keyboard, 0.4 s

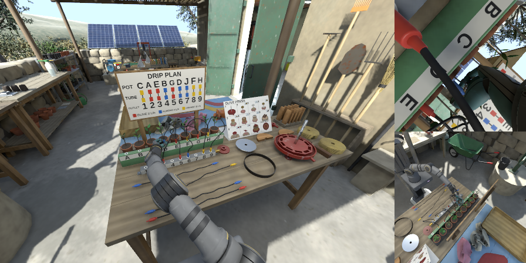R -204 546 700, 55 14 82, -83 5 55, 1, tips 17 28 90, 16 47 91, 6 37 53. Base. Head -20 34. Camera 1514, 0 57 82, 100 0 0

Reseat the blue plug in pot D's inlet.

> f7 x1 thumb -1 1 -1
